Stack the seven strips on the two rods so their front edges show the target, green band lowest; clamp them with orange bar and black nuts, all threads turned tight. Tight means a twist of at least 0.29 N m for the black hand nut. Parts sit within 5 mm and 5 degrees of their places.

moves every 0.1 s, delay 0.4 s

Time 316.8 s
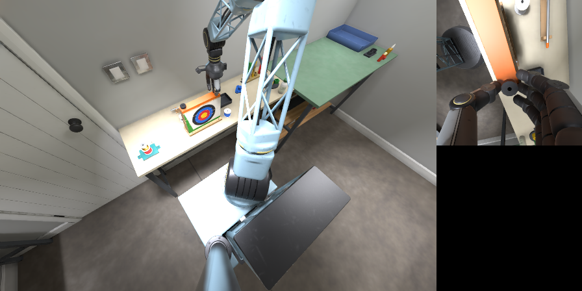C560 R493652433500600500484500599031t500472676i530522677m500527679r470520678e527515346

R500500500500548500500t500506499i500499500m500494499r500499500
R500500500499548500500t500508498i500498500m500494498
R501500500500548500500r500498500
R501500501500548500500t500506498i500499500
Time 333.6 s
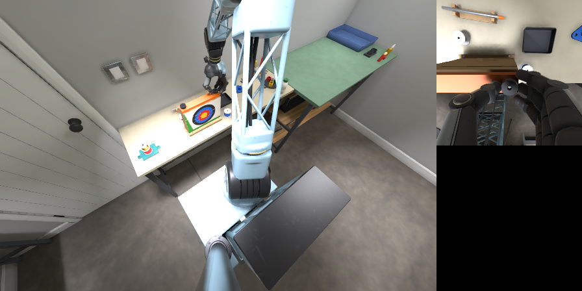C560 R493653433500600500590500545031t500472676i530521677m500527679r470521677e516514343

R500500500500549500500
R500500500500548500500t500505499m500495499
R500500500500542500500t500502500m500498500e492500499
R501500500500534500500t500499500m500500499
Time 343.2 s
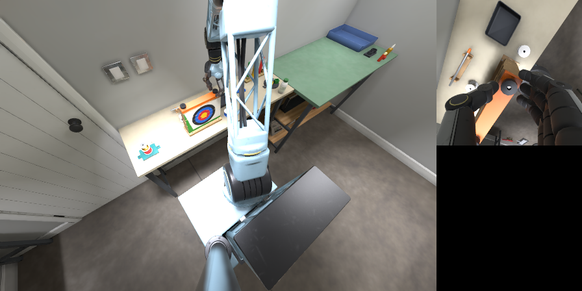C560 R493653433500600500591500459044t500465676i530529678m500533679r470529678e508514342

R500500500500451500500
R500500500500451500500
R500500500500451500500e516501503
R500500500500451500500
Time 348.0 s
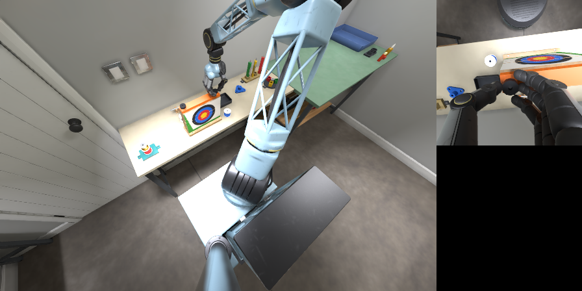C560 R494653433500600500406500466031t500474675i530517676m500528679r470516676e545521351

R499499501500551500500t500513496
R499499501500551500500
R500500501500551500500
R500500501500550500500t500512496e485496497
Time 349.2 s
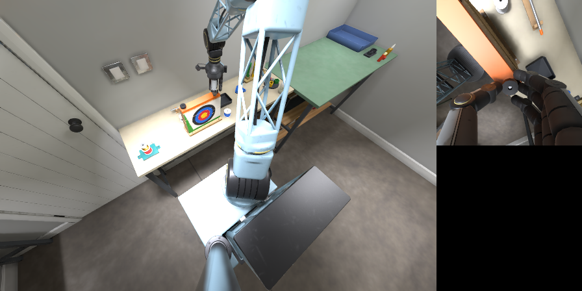C560 R493653432500600500517500598030t500474676i530517676m500528679r470516676e523515345

R502500500500550500500
R502500500500549500500
R502500500500549500500e489500498
R502500500500549500500
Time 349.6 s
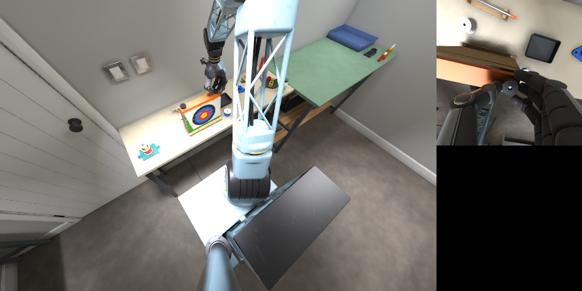C560 R493653432500600500577500564030t500474676i530517676m500528679r470516676e518514344

R502500500500550500500
R501500500500550500500
R501500499499549500500
R501500499499545500500t500505499m500494499
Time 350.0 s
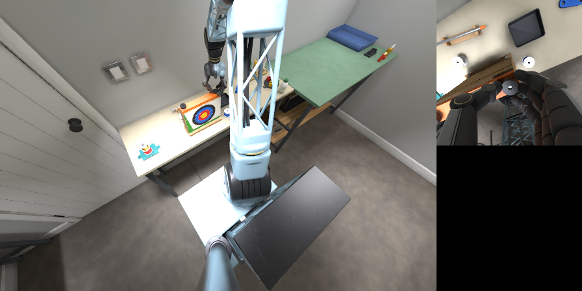C560 R493653433500600500600500501030t500474676i530518676m500528679r470516676e513514343

R501500499500538499500t500499500m500500501e492500499
R501499499500524499500i500501500m500501500r500501500
R501499499500508500500t500499500
R500500500500493500500i500502500m500501499r500502500
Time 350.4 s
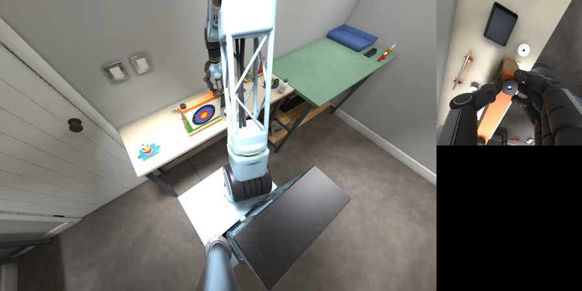C560 R493653433500600500578500438030t500473676i530518676m500527679r470516676e507514342

R500500500500480500500t500499500i500503500m500502500r500503500
R500500500500468500500t500495499i500507500m500505499r500507500
R500500500500459500500t500492499i500511501m500506499r500512501
R500500499500454500500i500510501m500504499r500512501
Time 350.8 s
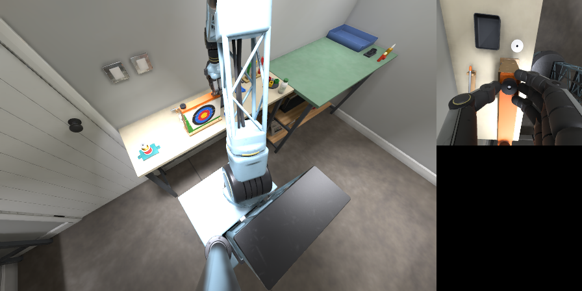C560 R493653433500600500559500419034t500471676i530518676m500528679r470517676e505514341

R500499499500452500500t500497500i500508501m500501500r500509501
R500500500500452500500i500504501m500499500r500505501
R500500500500452500500t500501500
R500500500500452500500e516501503
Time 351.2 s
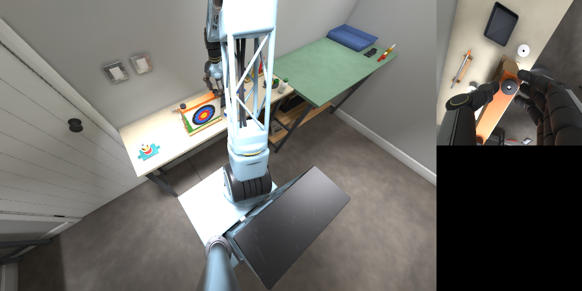C560 R493653433500600500589500454043t500466676i530526677m500533678r470525677e507514342

R500500499500452500500t500501500i500501500
R501500500500452500500
R500500500500452500500
R499500500500452501500
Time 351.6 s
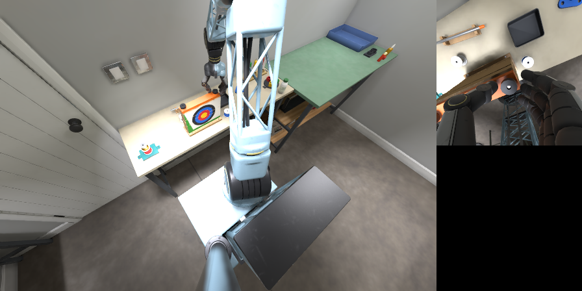C560 R493653433501600500598499519045t500464676i530532678m500533678r470532678e512514343

R500500499500452500500
R501500499500452500500
R500500500500451500500e516502504
R500500500500450500500
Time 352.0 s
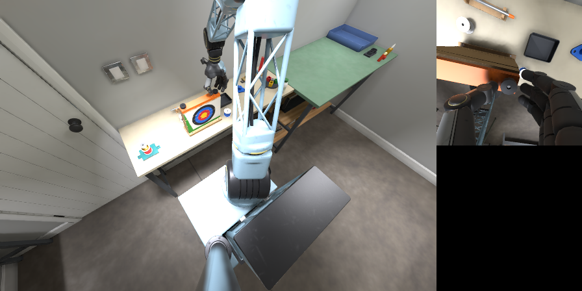C560 R493653433501600500565499576044t500465676i530532678m500533678r470532678e518514344

R501499500500450500500
R500500500500450500500
R500501501500451500500
R502502502500452501500e521505506
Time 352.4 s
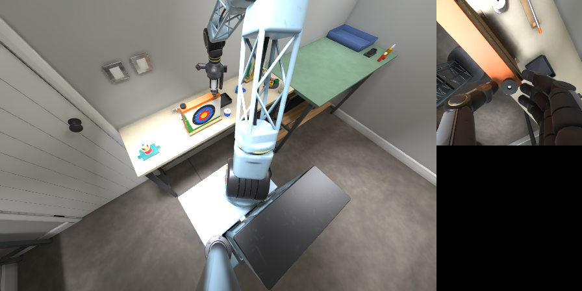C560 R493653433500600500503500600044t500465676i530532678m500533678r470532678e523515345

R503502503501457501500t500504500i500497500m500497500r500497500
R503501504501464502500t500507500i500493500m500493500r500493500
R501501503501476501500t500510500i500490500m500490500r500490500
Rt500501500i500501500m500500501r500501500
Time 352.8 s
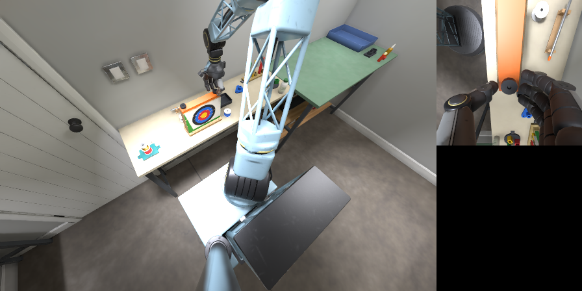C560 R493653433500600500438500579044t500465676i530532678m500533678r470532678e529516346

R500500500500497500500t500508498i500497499m500497499r500497499
Rt500517494i500493498m500492497r500493498
R500500500t500529488i500484496m500483495r500484496
R500500500500501500500t500527488i500486496m500483495r500486496
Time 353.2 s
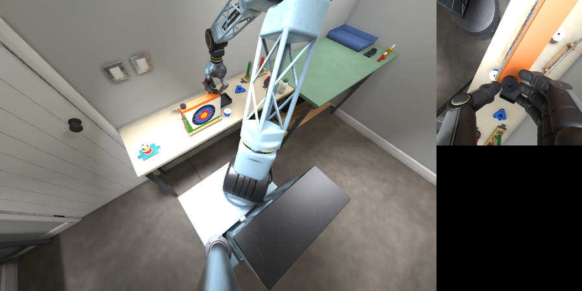C560 R494654434498600501411498545032t500472676i530526678m500527678r470525678e536518348

R499499500501504500500t500526489i500489497m500480495r500489497
R498499500500508500500t500525489m500478493
R498499500500515500500
R499500500500523500500t500524490r500499500
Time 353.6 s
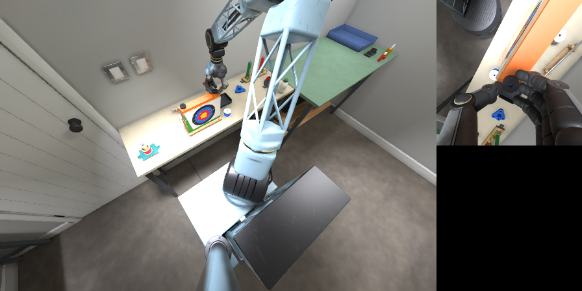C560 R495654434498600501410498544027t500477674i530518676m500528678r470516675e536518348

R499499499500535500500t500522491i500493498m500479494r500501501
R499500498500545500500i500494498
R499500498500550500500t500521492m500480494r500502501e483496494
R499500499500548500500t500515494i500496499m500485496r500501500
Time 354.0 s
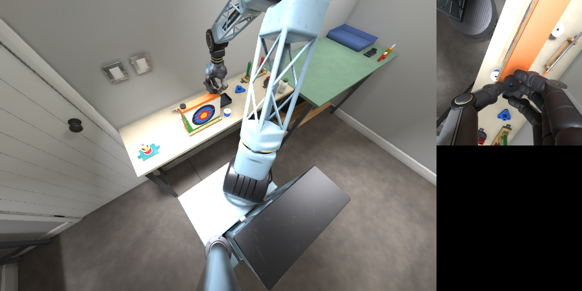C560 R495654434498600501417498556027t500478674i530517676m500528678r470509673e535517348

R499500500500540500500t500505498i500499500m500495499
R499500500500530500500t500500499i500501500m500501500r500499500
R499499501500516500500t500500499r500500499
R499499502500505500500t500500499i500503500m500501500r500501500
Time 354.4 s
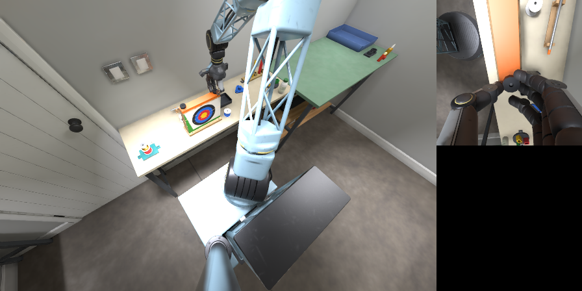C560 R495654433499600503463497593027t500477675i530517676m500528678r470510674e529515345

R500499502500498500500m500501500r500502500
R500499502500495500500t500499500i500506501m500503500r500504501
R500499502500488500500t500494500i500513501m500506500r500511502
R500499502500479500500t500491501i500514502m500506500r500517503
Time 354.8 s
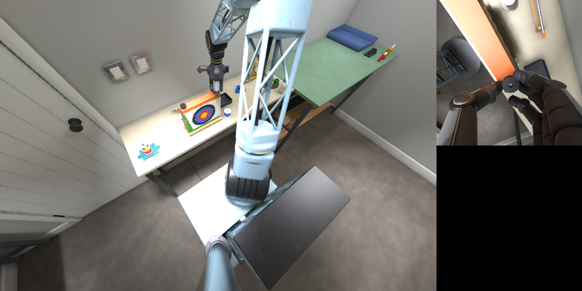C560 R495654432500600503496497600031t500475675i530516675m500529678r470510674e525514344

R500499502500467500500t500490501m500503500r500517503
R499500502500457500500t500495501
R499500503500452500500t500499501m500498500r500507502e520505508
R499501503500452500500i500499500r500500501
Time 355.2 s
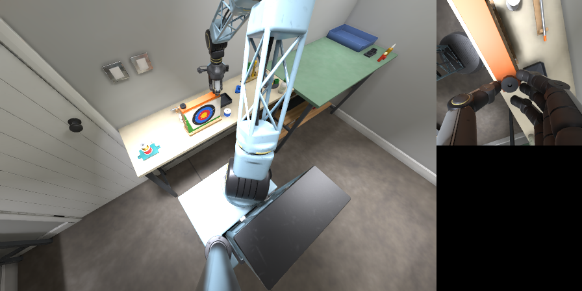C560 R495653433499600502483498599039t500471675i530524676m500533678r470516675e526514344

R499500502500460500500t500505500i500495501m500494500r500495501
R499500501500471500500t500508500i500492501m500491500r500491500
R499500500500484500500t500511500i500490500m500489500r500495500
Rt500505500i500495500m500494500r500495500
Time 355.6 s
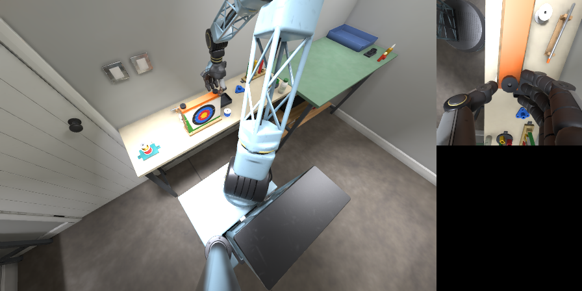C560 R495653434498600502431498573046t500465676i530532678m500534678r470531678e531516346

Rt500505500i500495500m500499500r500496500
Rt500505498i500498499m500495498r500497499
Rt500516494i500492497m500489496r500493497
R500500500500502500500t500525489i500488495m500483494r500489495
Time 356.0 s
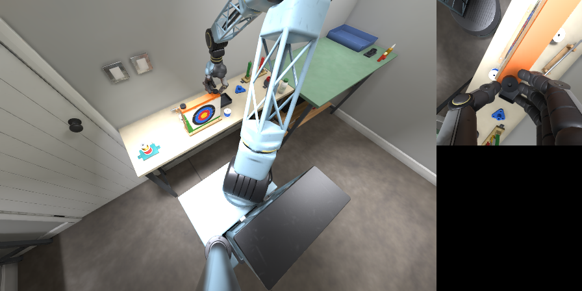C560 R494654434498600501410498544031t500472676i530524678m500526679r470524678e536518348

R500500500500504500500m500484495r500490497
R499500499500510500500i500492498m500482495
R499500499500518500500t500521491i500493498
R500500499500529500500t500520492i500494498
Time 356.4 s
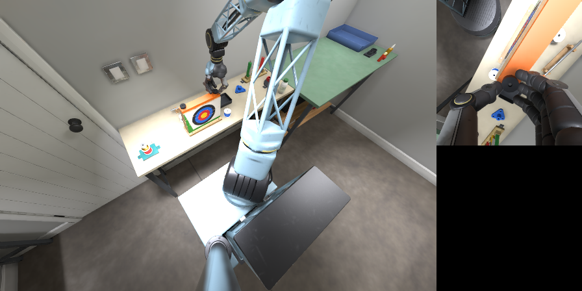C560 R494654434498600501410498544028t500475675i530519677m500526678r470519676e536518348

R500500498500540500500t500519493i500495499r500501501
R500500498500547499500t500517494i500496499m500483495e484495494
R499500498500550499500t500516494r500502501
R499500499500546500500t500509497i500498500m500490498r500501500
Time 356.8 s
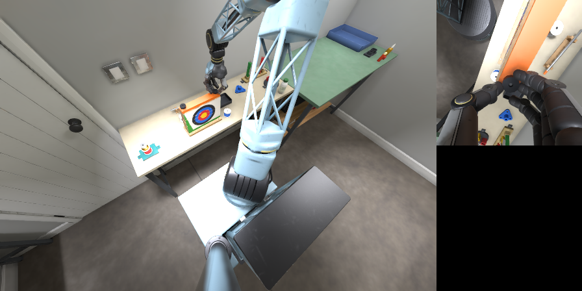C560 R495654434498600501419497559026t500477675i530516676m500527678r470510674e534517348

R499500499500538500500t500501500i500501500m500499500r500499500
R500500500500526500500t500500499m500500499r500499499
R499500501500512500500t500500499i500503500m500500499r500500499
R500499502500501500500t500500499i500504500m500500499r500501499
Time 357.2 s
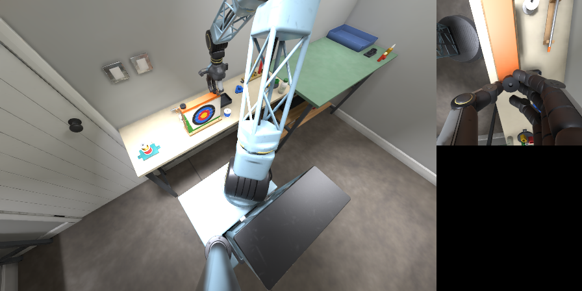C560 R495654433499600502468498595027t500477675i530515676m500527679r470512675e529515345

R501499502500496500500m500501500r500502500
R500498501500492500500t500498500i500507501m500504500r500505501
R500499501500485500500t500492500i500516502m500507500r500515503
R500499502500474500500t500490500m500505500r500517503
